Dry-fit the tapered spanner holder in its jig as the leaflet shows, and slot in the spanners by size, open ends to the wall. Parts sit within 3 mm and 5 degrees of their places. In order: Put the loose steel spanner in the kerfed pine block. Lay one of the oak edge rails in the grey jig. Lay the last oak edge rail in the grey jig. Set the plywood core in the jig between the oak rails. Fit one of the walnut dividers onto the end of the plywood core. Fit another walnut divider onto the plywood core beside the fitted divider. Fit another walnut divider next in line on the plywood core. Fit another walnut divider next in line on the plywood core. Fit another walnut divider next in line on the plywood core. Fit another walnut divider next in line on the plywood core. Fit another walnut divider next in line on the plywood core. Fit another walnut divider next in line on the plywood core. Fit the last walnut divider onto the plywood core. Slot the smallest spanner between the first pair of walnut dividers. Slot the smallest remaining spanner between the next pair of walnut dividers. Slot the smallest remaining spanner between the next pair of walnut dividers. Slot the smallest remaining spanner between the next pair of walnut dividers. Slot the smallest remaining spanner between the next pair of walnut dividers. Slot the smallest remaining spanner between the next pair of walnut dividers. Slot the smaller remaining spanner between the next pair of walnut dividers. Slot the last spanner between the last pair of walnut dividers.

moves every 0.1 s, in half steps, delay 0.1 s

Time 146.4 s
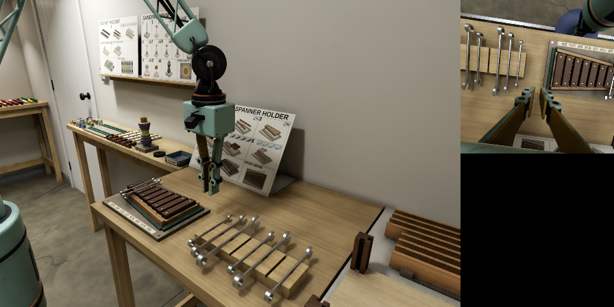C520 R483592433499600501425498566015e407419419

R554526455
R524534482
R505528497
hold
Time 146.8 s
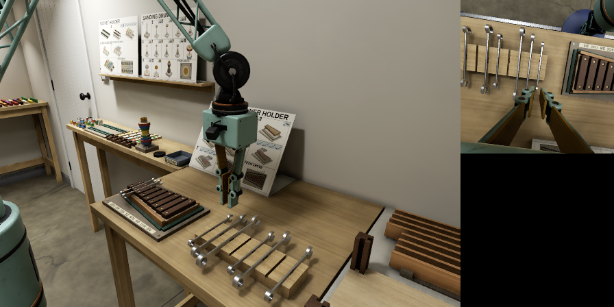C520 R495597423499600501425498566015e417425415

hold
hold
R499512498
R499524498500498500500
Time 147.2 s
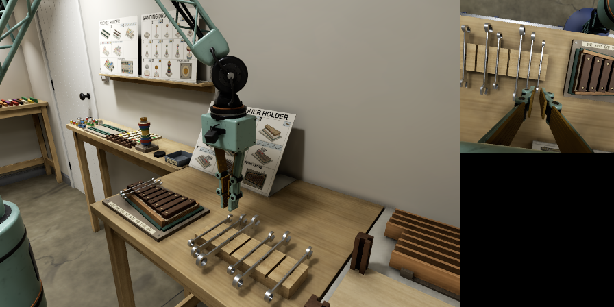C520 R495598423500600499425501566015e417425416

R501538498
R500544500
R498540499
R500532500
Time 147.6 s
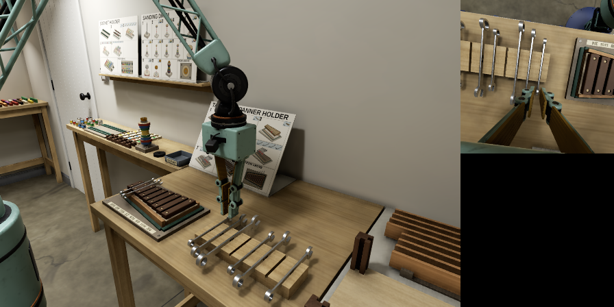C520 R495605423500600499424500566015e421428416

R500516500
hold
hold
R500498500501500498485
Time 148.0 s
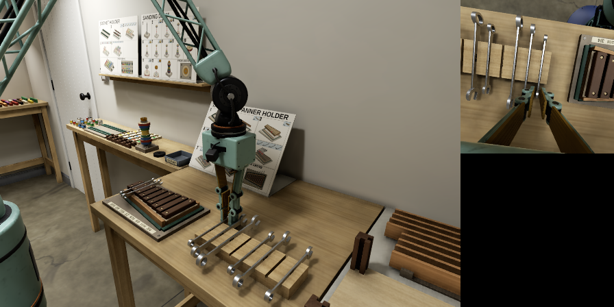C520 R494609423500600499424500566015e424430416

hold
R500500500
hold
hold
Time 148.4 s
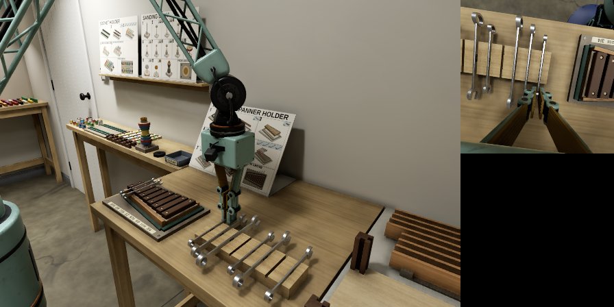C520 R494609423501600500424501566005e423430416

hold
R500478500
R495454505
R473438524499500502500
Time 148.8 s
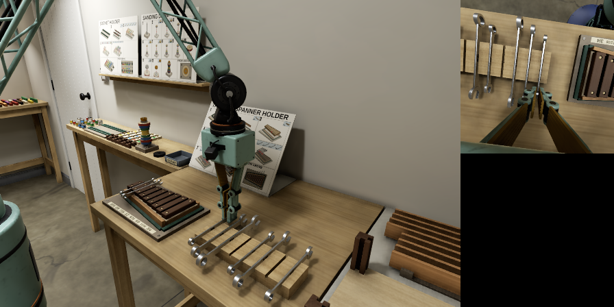C520 R495606423501600500424501566005e423429416

R450444544
R434462560
R423480568497500503500
R420494571
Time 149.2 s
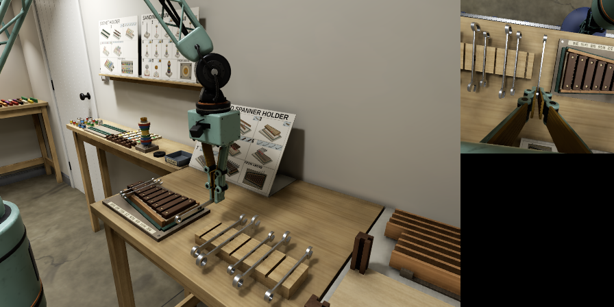C520 R484596433502600499425502566005e410421420

R420500573
R420500571500500506500
R420502571
R420500571
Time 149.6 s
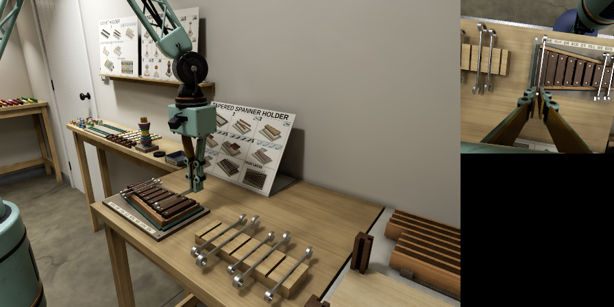C520 R467596447501600496425503566005e401417428

R420500571501498504500
R420500571
R420502571500500506500
R423506568
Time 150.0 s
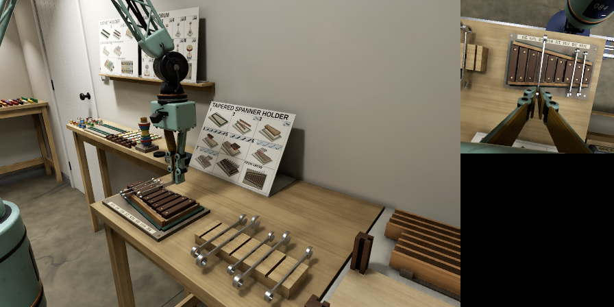C520 R451596462500600495424503565005e392414437

R433512562
R458522538
R484528514503500505500
R499526502
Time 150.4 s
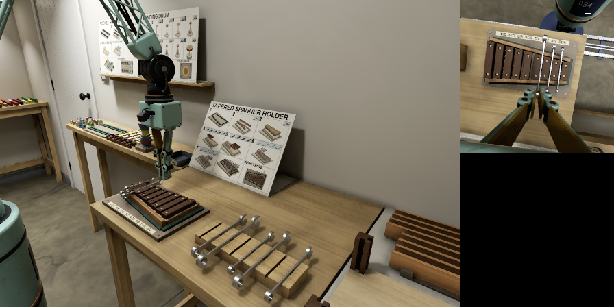C520 R439599472499600495424503565005e387413444

R502514501
R500504500
hold
hold
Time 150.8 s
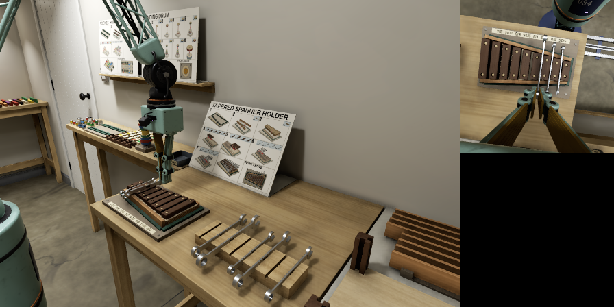C520 R439602472497600496425501566005e391415445

hold
R501502498
R501504498
R501508498
R500512500
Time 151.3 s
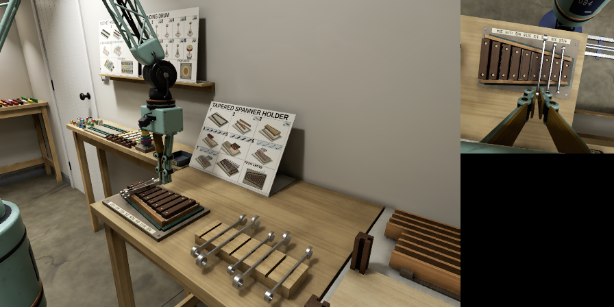C520 R440602472497600496424501566005e391415445

R500512500501500498500
R498510499503500497500
R498506499505500495500
R498506499505500495500
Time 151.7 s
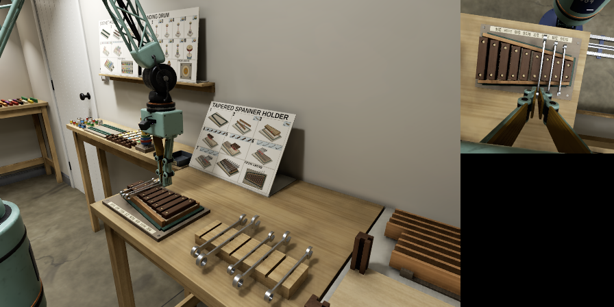C520 R440604472498600496424501566005e392416446

R500504500
hold
R500500500500500500500
hold
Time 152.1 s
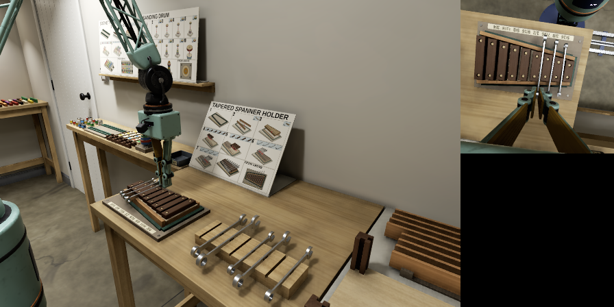C520 R439605472501600499424501566005e392416445

R500500500501500498510
R500502500500500500504
hold
hold
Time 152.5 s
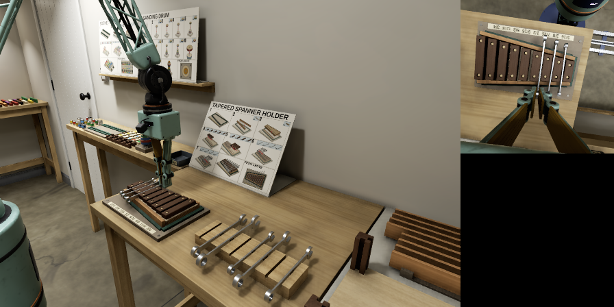C520 R439605472501600499424501566010e392416445

hold
hold
hold
R500474500
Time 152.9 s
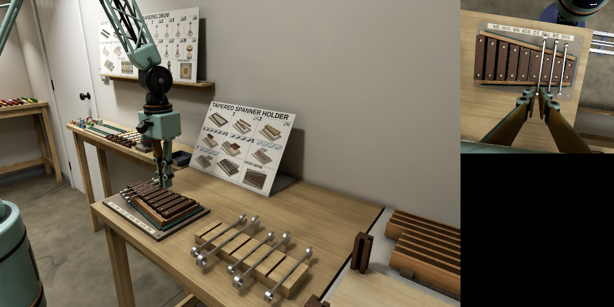C520 R439606472501600499424501566010e392416445

R502446499
R511422491
R527424478500500500506
R552446456
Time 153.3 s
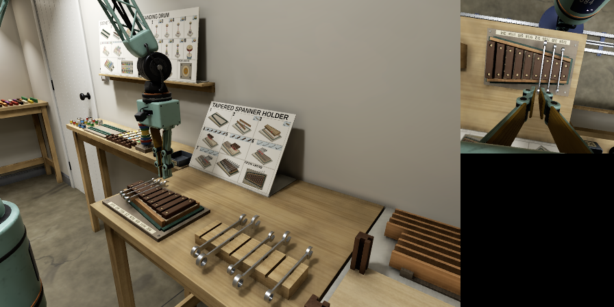C520 R441594471501600499424501566010e385411441

R573474437
R588496429
R587498425
R585500424
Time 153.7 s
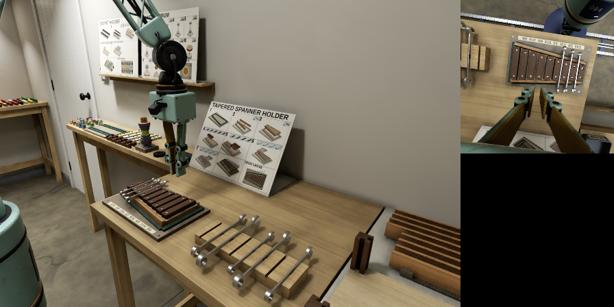C520 R455589458500600500424500565016e387410432

R587502424
R589502425
R589502425
R589502425497502497500
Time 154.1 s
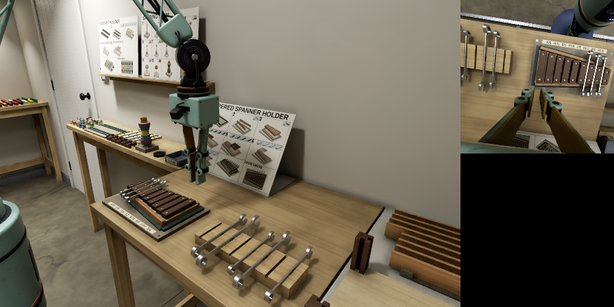C520 R473589443499600501424499566016e397414425

R585502424
R588502423
R588502423
R589502425
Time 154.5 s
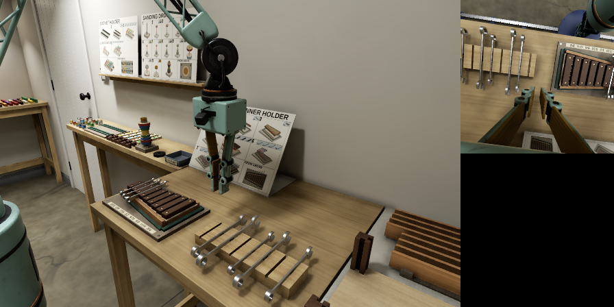C520 R491588428499600501425499566016e408419418

R587502425
R587506425
R587512425
R584524430
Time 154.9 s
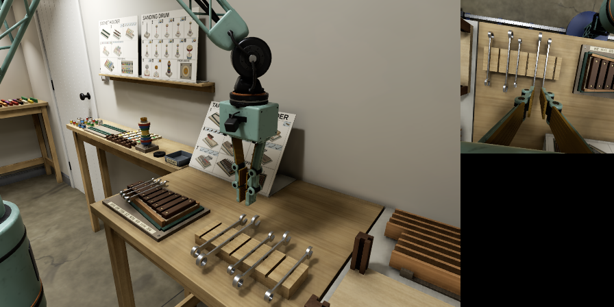C520 R508589413499600501425499566016e419426410

R574534435
R550540456
R525538478
R508522494
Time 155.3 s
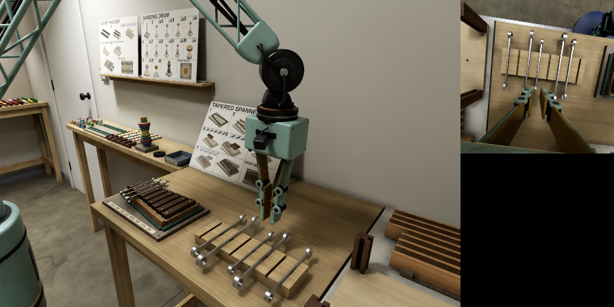C520 R521595402498600501425498566016e430435404

hold
hold
hold
R500516500
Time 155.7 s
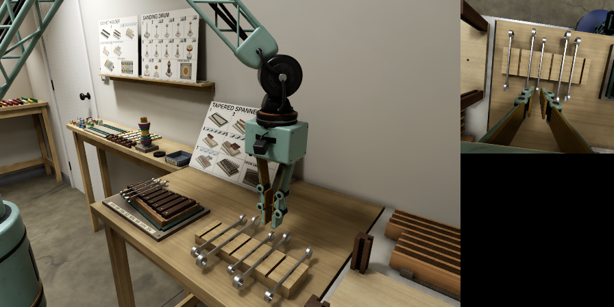C520 R521597402500600500425500566016e431436404

R498530499500498500500
R498544499
R500544500
R502540501
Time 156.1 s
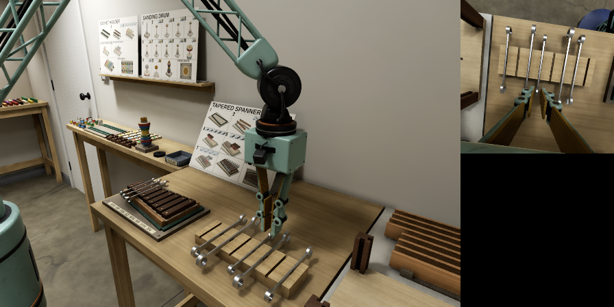C520 R521604402500600500424500565016e434438404

R500534500
R500518500
R500506500
hold
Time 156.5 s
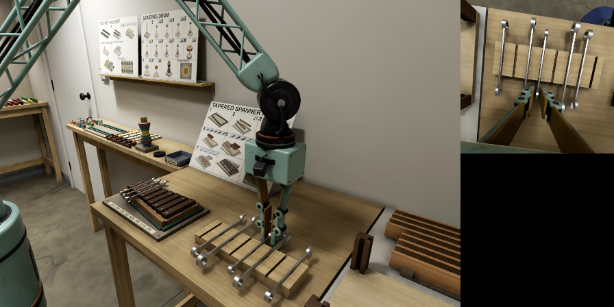C520 R521609402500600500424500565016e437441404

R500500500500500500484
hold
hold
hold
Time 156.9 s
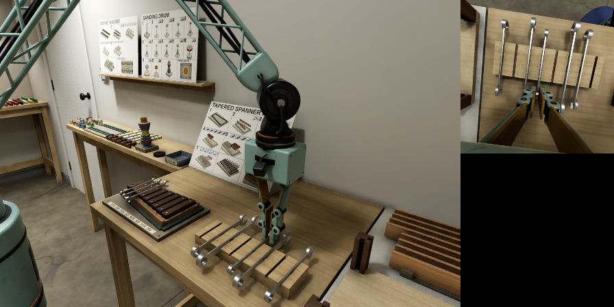C520 R521609402500600500424500565006e437441404

hold
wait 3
R500474500
R495450503
R473436522
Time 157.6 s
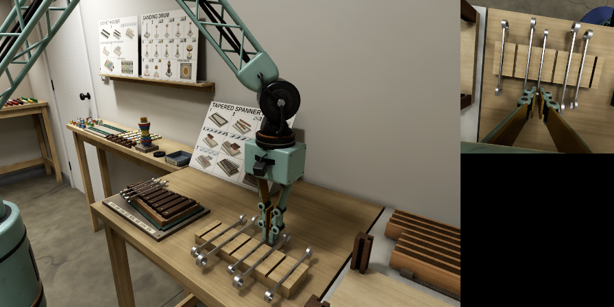C520 R521608402500600500424500565006e437441404

R448448546
R428466565
R420480571497500503500
R418494573
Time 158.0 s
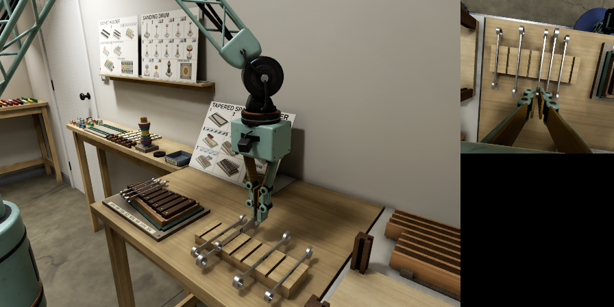C520 R512597410502600499424502566006e425431408

R415498574
R417500575500500506500
R417500575
R417500575
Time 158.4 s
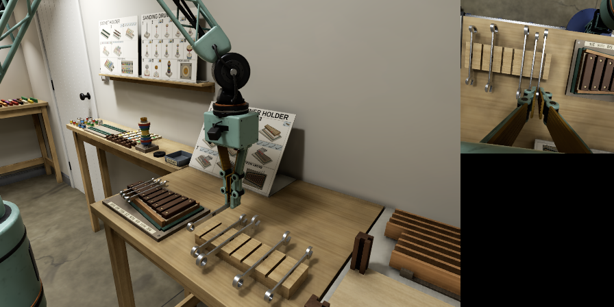C520 R495596425501600498424503566006e416424417

R415500574501500504500
R417500575501500504500
R417500575500500506500
R417500575
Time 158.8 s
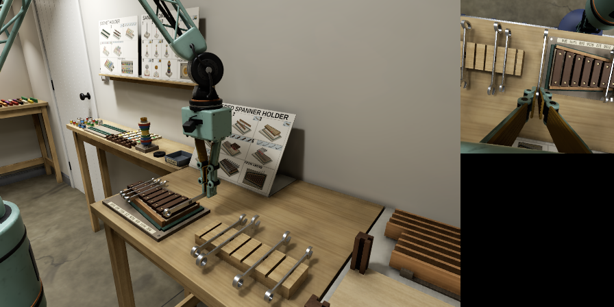C520 R478596440500600496425503566006e406419426

R415500574
R415502574500500506500
R417502575
R420506573
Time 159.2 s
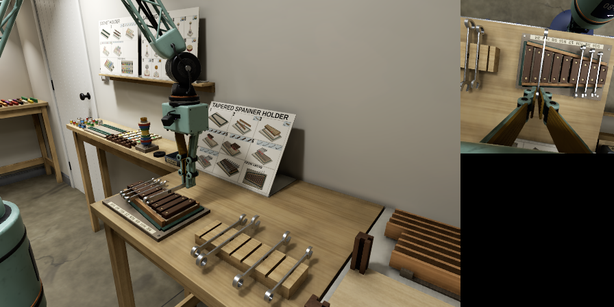C520 R460596455500600495425503566006e397416434

R426510567
R455522544503498505500
R481530516
R499526502
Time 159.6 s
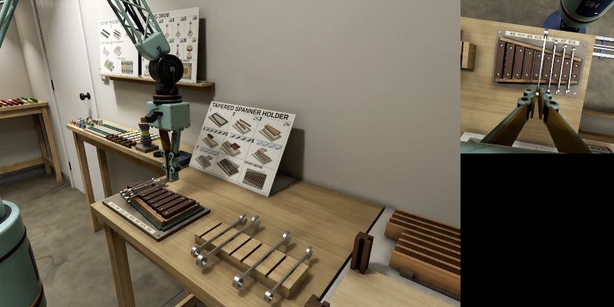C520 R446599468499600494424503565006e391415442

R502514499
hold
hold
hold
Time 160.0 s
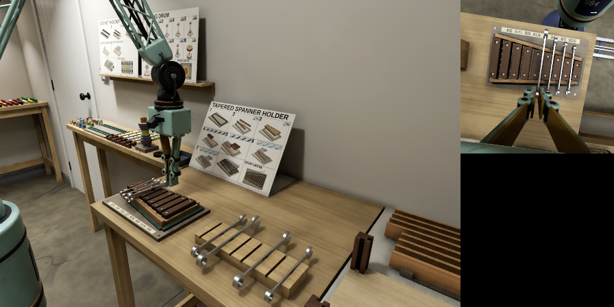C520 R446602468497600496424500565006e395417443

R499502502498502499500
R499504502
R500508500
R500512500
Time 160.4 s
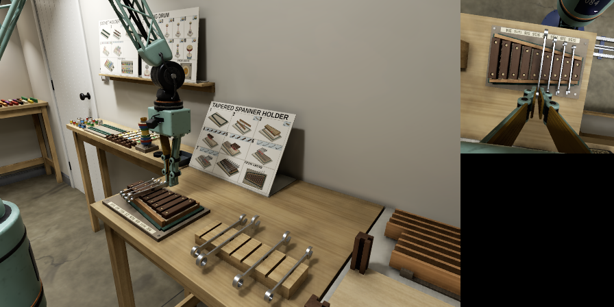C520 R446603469497600495425501566006e395417444

R500512500502500499500
R500510500505500497500
R499508498505500495500
R499508498505500495500
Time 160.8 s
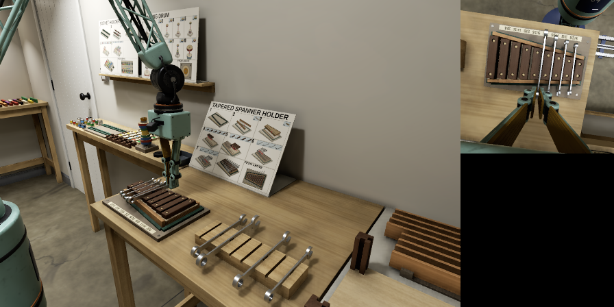C520 R446605469498600497425501566006e396418444

hold
hold
hold
R500502500500500500510
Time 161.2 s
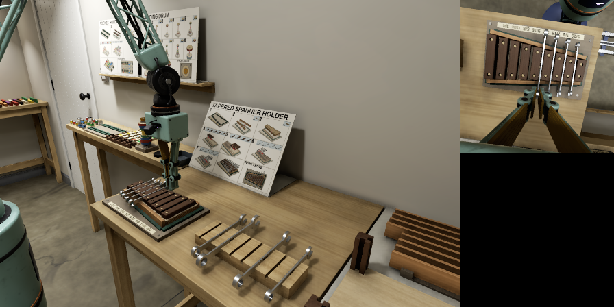C520 R446606468500600499425501566006e396417443

R500500500500500500504
hold
hold
hold
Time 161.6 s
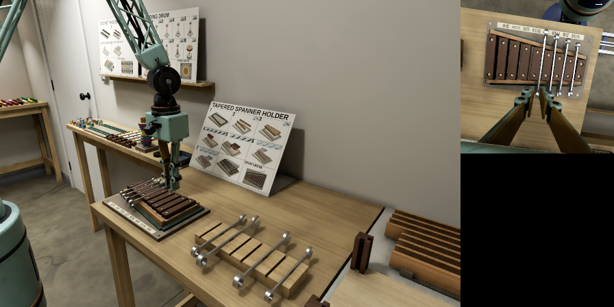C520 R446606468500600499425500566016e396417443

hold
hold
R500474500
R500444500
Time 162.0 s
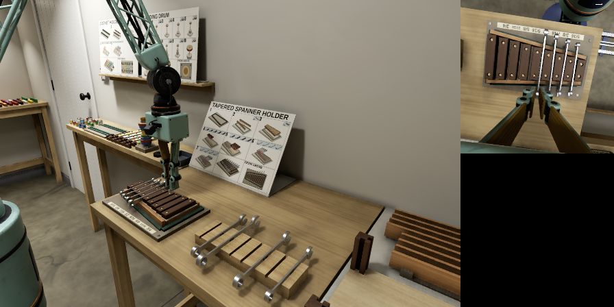C520 R446606468500600499425500566010e396417443

R500412500
R505402495500500500506
R533422472
R563456445
